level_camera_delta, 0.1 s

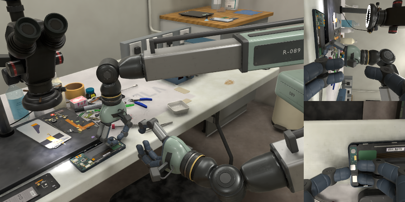R -131 506 690, 0 100 -1, -71 -1 -70, 8, tips 0 -14 129, 12 11 129, -12 11 130. L -43 384 544, -73 0 68, 0 -100 0, 30, tips 0 24 129, 12 -23 130, -12 -23 130. Camera 509, -2 46 89, 100 3 0

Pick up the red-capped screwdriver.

R507502504501499499492t500505498i500497500m500498499 L500500500500500500499t500500500i500500500m500500500
